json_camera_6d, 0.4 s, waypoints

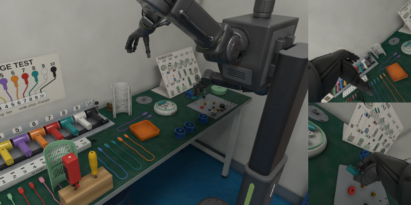R 274 -38 1551, -2 88 48, -24 -47 85, 12, tips 13 26 104, 20 50 106, 5 50 105, -9 36 47, -18 35 43. L -57 -208 998, -2 88 48, 70 35 -62, 81, tips 13 10 103, 18 -89 104, 3 -90 105, -11 -90 102, -24 -88 86. Base. Camera 1582, 2 -88 -48
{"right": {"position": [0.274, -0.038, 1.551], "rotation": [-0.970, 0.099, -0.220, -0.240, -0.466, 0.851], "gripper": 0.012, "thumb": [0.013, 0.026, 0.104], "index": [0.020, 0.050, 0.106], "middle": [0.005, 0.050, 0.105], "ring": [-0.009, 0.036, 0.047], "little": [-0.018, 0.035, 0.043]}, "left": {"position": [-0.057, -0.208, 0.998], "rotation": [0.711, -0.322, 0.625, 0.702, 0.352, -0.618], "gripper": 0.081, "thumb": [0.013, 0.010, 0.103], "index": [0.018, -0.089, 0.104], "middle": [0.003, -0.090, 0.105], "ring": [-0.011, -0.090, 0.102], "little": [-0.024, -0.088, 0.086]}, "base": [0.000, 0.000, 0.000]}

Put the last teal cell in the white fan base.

{"right": {"position": [0.113, -0.023, 1.497], "rotation": [-0.724, 0.311, -0.616, -0.689, -0.356, 0.631], "gripper": 0.001, "thumb": [0.019, 0.066, 0.080], "index": [0.016, 0.027, 0.094], "middle": [0.003, 0.029, 0.093], "ring": [-0.009, 0.036, 0.046], "little": [-0.018, 0.035, 0.043]}, "left": {"position": [-0.057, -0.207, 0.998], "rotation": [0.712, -0.321, 0.625, 0.702, 0.352, -0.619], "gripper": 0.081, "thumb": [0.013, 0.010, 0.103], "index": [0.018, -0.089, 0.104], "middle": [0.003, -0.090, 0.105], "ring": [-0.011, -0.090, 0.102], "little": [-0.024, -0.088, 0.086]}, "base": [0.000, 0.000, 0.000]}
